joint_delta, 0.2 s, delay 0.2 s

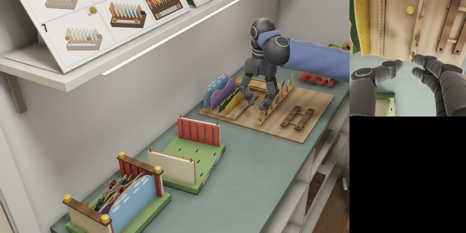R joints 8 27 24 88 53 -115 142, 574 -774 924, 2 -2 -100, -75 66 -3, 20, tips 0 -22 177, 15 20 178, -15 20 178. Torso joints 943. Base. Camera 1037 319 1595, -12 -84 -52, -98 19 -7

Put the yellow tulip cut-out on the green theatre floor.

R509467560491361501626501t500500500i500499500m500500500 B500500500
